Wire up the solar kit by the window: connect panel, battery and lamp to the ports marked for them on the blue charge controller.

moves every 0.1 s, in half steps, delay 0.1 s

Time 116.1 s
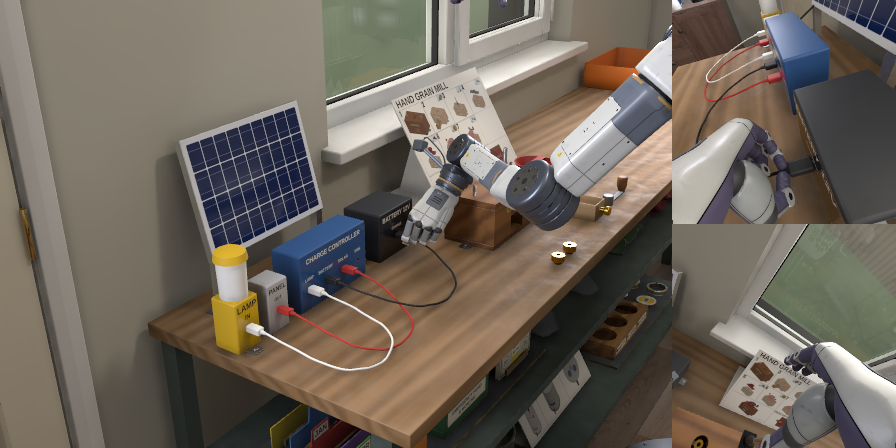C525 R573570677500600500426500568096t515488623i521606624m504606625r487607622l472604602e666531695 L533689634469592526551493586000t516462606i519446608m507455563r490457556l478458551e584638565

hold
hold
L485496513
L491498509
L494498505
L500500500
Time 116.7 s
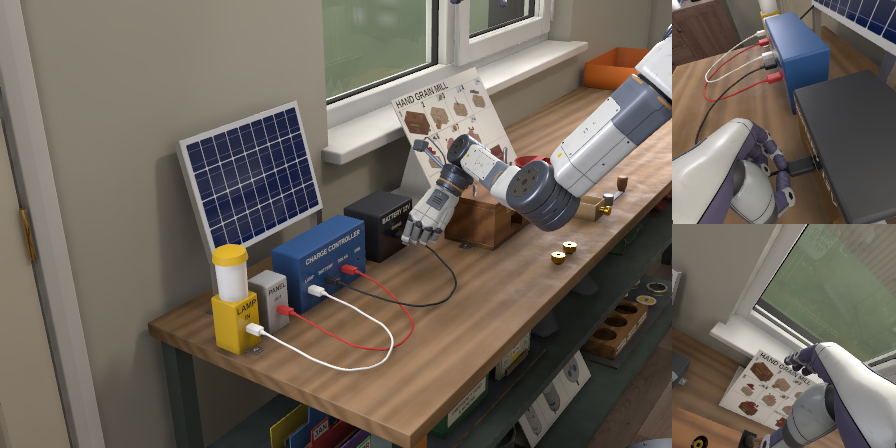C525 R572570677500600500426500568096t515488623i521606624m504606625r487607622l472604602e666531695 L533689634469591527551493585000t516462606i519446608m507455563r490457556l478458551e584638565

Lt502498498i501504497m500500502r500501502l500501501
L500500500t502503499i500497499m500502505r500501503l501501503
Lt501506501i499491500m500501507r500502508l501503506
Lt501507502i499491500r500502507l501502507
Lt500506502i499494501m500500503
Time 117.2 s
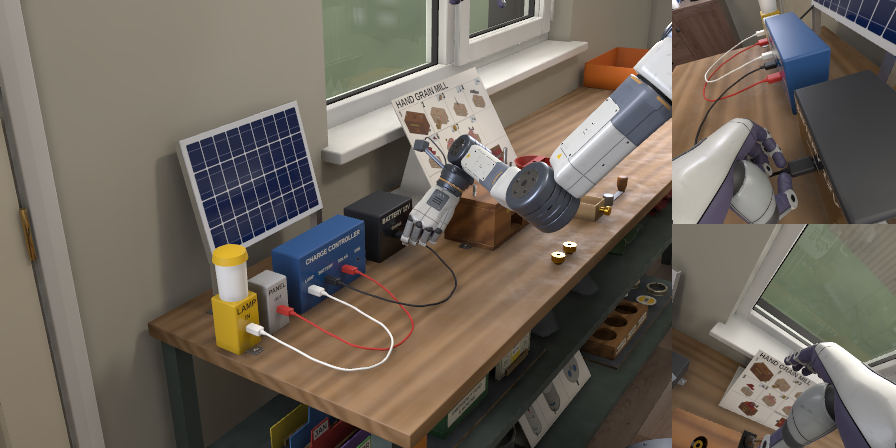C525 R572570678500600500426500568096t515488623i521606624m504606625r487607622l472604602e666531696 L533689634469591527552492585002t517466605i518440607m507457569r490459562l479461556e584638564

Lt500505501m500500505r500500502
Lt500502500r500500502
Lt500499500i500501500r500500501
hold
L502498500
L504486498
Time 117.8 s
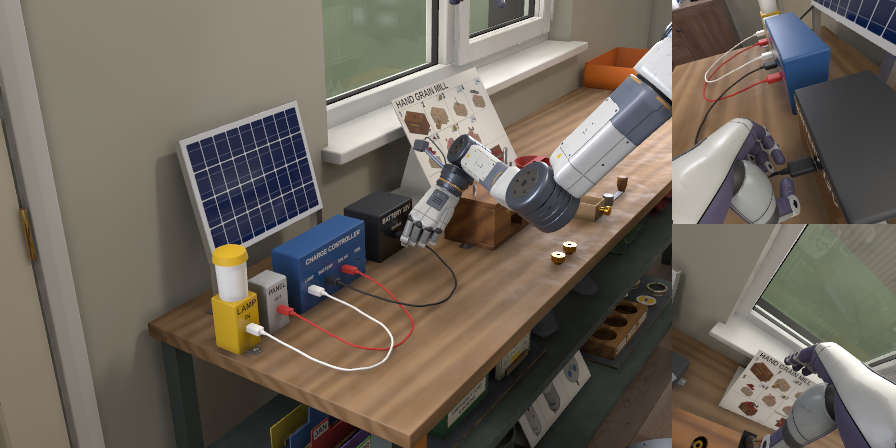C525 R572570678500600500426500568096t515488623i521606624m504606625r487607622l472604602e666531696 L533689634469591527552492585008t517470607i518437608m507457575r490460566l479461559e584638564

L507470493e491492485
L514454481e487490473
L523444470t499506500i499494500e488490461
L530438455t498514501i498486499
L533434447t498513501
